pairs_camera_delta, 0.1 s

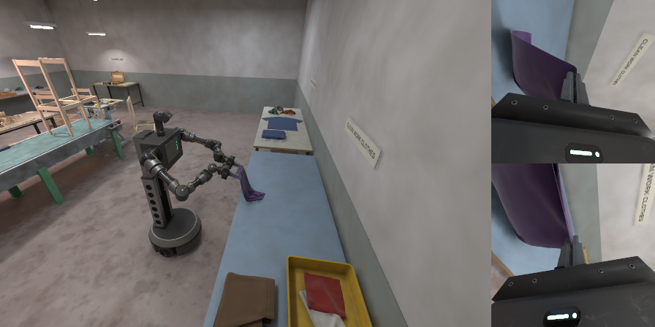R -69 101 1655, 95 31 0, 26 -81 -52, 2. L -43 23 1786, 93 36 -9, 27 -81 -52, 2. Base. Camera 1180, 2 -86 -50

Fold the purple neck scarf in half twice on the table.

R: position x=+0 y=-22 z=-14 rotation rx=+0.2 ry=-0.3 rz=+1.1 grip=-2 | L: position x=+0 y=-23 z=-10 rotation rx=+0.2 ry=-0.5 rz=+0.6 grip=-2 | base forward=+0 left=+0 turn_left=+0.0
